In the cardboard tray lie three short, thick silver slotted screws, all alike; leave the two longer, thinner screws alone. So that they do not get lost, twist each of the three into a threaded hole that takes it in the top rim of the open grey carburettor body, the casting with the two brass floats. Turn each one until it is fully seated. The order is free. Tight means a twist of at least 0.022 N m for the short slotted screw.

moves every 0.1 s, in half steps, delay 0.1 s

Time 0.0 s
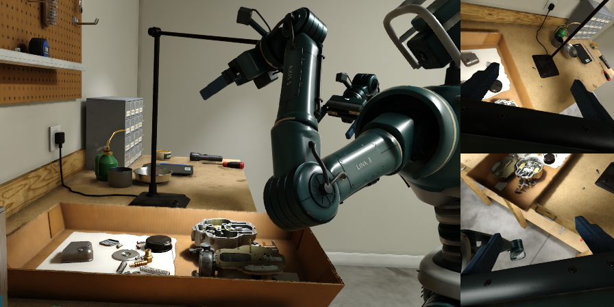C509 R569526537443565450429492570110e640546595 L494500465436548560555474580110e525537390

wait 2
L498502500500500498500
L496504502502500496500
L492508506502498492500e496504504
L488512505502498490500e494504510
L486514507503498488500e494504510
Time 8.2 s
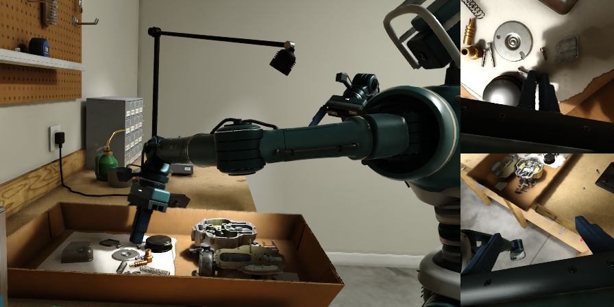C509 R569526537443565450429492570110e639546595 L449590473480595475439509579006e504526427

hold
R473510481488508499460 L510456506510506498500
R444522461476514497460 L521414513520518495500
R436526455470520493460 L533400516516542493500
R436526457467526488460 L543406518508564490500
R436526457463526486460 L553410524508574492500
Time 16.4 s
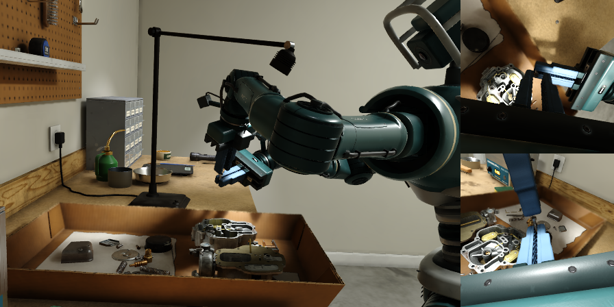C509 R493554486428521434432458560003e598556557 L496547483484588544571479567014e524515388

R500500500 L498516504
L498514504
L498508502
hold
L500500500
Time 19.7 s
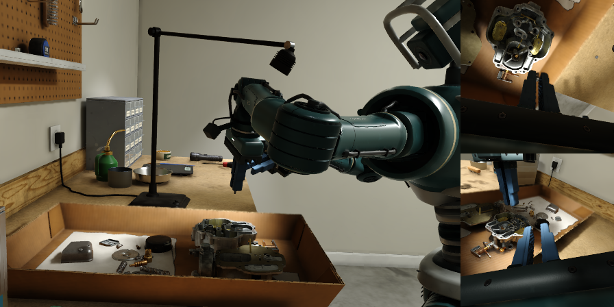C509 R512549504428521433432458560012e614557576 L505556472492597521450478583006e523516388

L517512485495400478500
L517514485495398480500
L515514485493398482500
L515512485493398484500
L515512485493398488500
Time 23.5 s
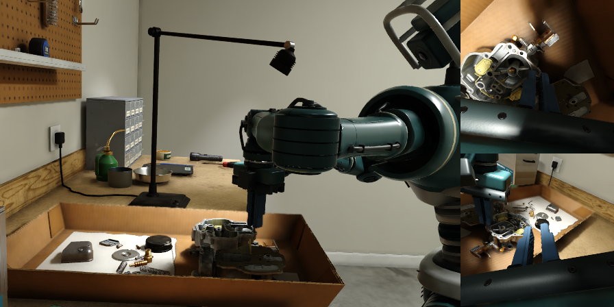C509 R512549504428521433432458560012e614557576 L516572462500600500568500426006e524516387

hold
hold
L498502498
hold
hold
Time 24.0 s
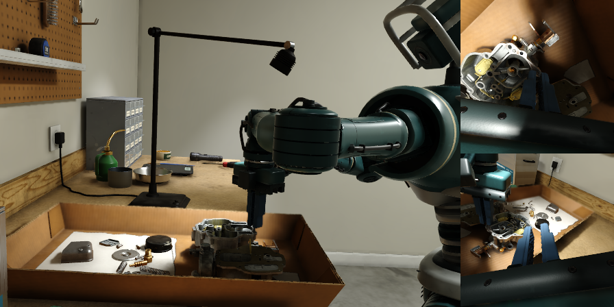C509 R512549504428521433432458560012e614557576 L516572462500600500568500426006e524516387

hold
L500502500500544500500
L500502502500588500500
L500502502500604500500
L500502502500604500500
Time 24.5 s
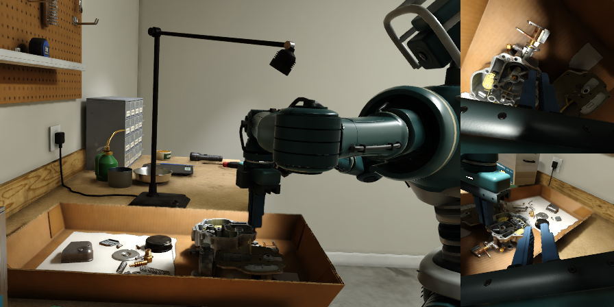C509 R512549503428521433432458560012e614557576 L516572462500600500521500402006e524516387

L500502502500604500500
L500502502500604500500
L500502502500604500500
L500502502500604500500
L500502502500604500500
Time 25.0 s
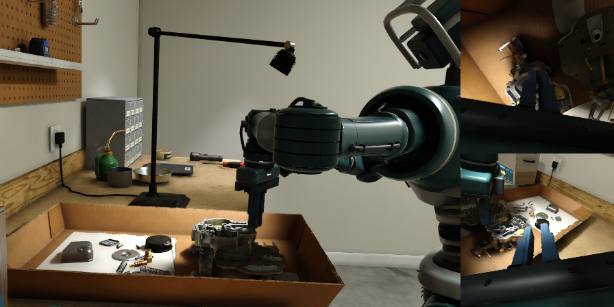C509 R512549504428521433432458560012e614557576 L516572461500600500430500429006e524516387

L500502502500604500500
L500502502500604500500
L500502502500604500500
L500502502500604500500
L500502502500604500500
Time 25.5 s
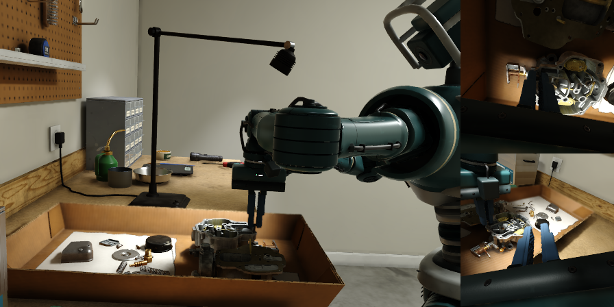C509 R512549504428521433432458560012e614557576 L516572461500600499402500520006e524516387

L500502502500604500500
L500502502500604500500
L500502502500604498500
L500502502500604498500
L502502502502604500500
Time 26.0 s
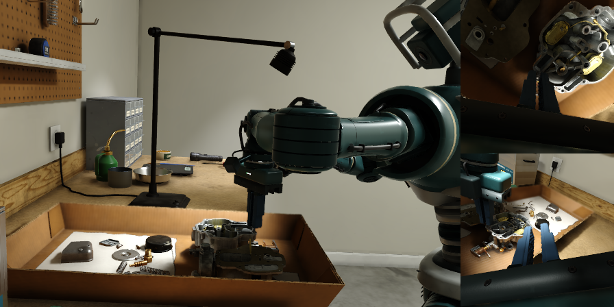C509 R512549504428521433432458560012e614557576 L516573461500600499463501593006e524516387

L502502502502604500500
L502502502500604500500
L502502502500604500500
L502502502502604500500
L500502502502604498500
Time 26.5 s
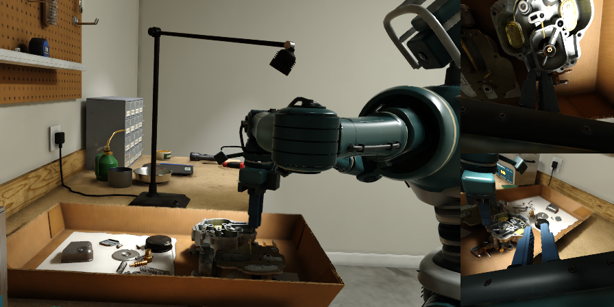C509 R512549504428521433432458560012e614557576 L516573462500600500557500582006e524515387

L500502500500604498500
L500502500500596500500
L500502500500560500500
hold
hold
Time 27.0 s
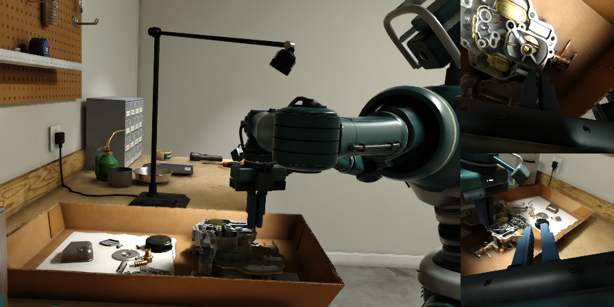C509 R512549504428521433432458560012e614557576 L516573462500600500596500529006e524516387

L500502500500500500500
hold
L500502500500492500506
L500502500500452500500
L500502500500412500500
L500500500500394500500
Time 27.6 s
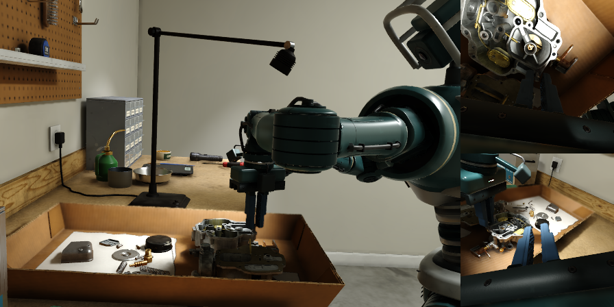C509 R512549504428521433432458560012e614557576 L516573462500600500580500560012e524516387

L500500500500392500500
L500500500500392502500
L500500500500392502500
L500500500500390500500
L500500500500390500500
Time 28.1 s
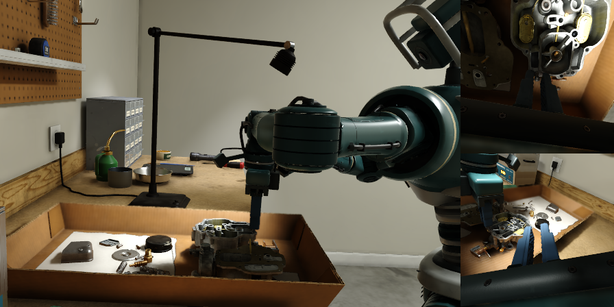C509 R512549504428521433432458560012e614557576 L516573462500600500489500599012e524515387

L500500500500392500500
L500500500500392500500
L500500500500390500500
L500500500500390500500
L500500500500392500500
